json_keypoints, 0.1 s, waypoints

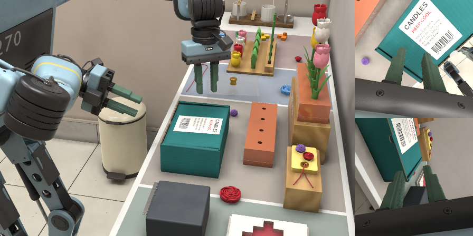R 387 14 991, 93 16 -34, 33 5 94, 30. L 533 128 1012, 8 -9 -99, -79 -61 -1, 26. Base. Camera 845 -875 1547, -31 80 -51, 93 36 0
{"right": {"points": [275.3, -4.6, 1030.9, 378.4, 13.3, 967.2, 395.0, 15.7, 1014.2]}, "left": {"points": [522.9, 139.0, 1131.2, 514.5, 114.1, 1011.8, 551.0, 142.5, 1012.3]}, "base": [0.0, 0.0, 0.000]}

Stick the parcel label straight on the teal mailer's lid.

{"right": {"points": [275.7, -3.0, 1030.4, 378.9, 13.7, 966.5, 395.6, 15.9, 1013.5]}, "left": {"points": [477.4, 180.7, 1169.8, 466.4, 154.7, 1050.6, 506.0, 185.6, 1050.7]}, "base": [0.3, -0.1, 0.000]}
